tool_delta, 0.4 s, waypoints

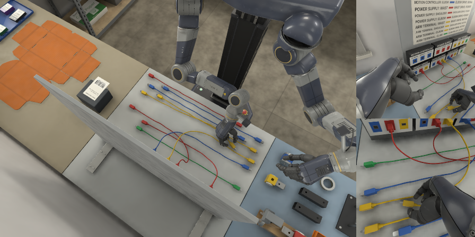R 214 1037 304, 42 84 -34, -88 28 -39, 13, tips 15 27 124, 15 68 124, 6 43 73, -10 40 64, -22 40 57. L 333 785 161, -50 79 36, 73 16 67, 12, tips 15 -28 124, 15 -66 125, 7 -44 74, -10 -40 66, -21 -39 60. Base. Camera 1056, -2 92 38, 100 3 0

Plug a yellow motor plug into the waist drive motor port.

R499498493500500499501t500500500i497501501m500500501r500500502l500500501 L500500500500500500499t500501500i500500500m500500500l500500500 B500500500
